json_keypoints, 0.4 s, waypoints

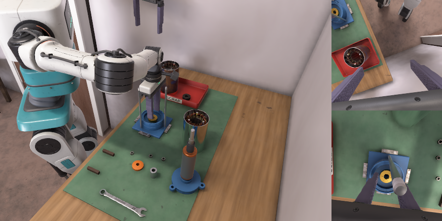R 413 -216 79, 0 0 -100, -65 -76 0, 45. L 468 127 302, 0 0 -100, -59 81 0, 125. Base. Camera 251 -954 737, 21 73 -65, 97 -26 2
{"right": {"points": [412.4, -216.0, 198.7, 434.1, -191.7, 78.7, 391.5, -240.9, 78.7]}, "left": {"points": [468.5, 126.6, 422.0, 425.4, 185.2, 302.1, 511.2, 67.8, 302.0]}, "base": [0.0, 0.0, 0.000]}

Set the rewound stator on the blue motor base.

{"right": {"points": [412.7, -215.7, 271.6, 434.2, -191.4, 151.6, 391.7, -240.7, 151.7]}, "left": {"points": [482.9, 133.5, 422.1, 451.4, 157.2, 302.2, 513.9, 109.6, 302.0]}, "base": [0.0, -0.1, 0.000]}
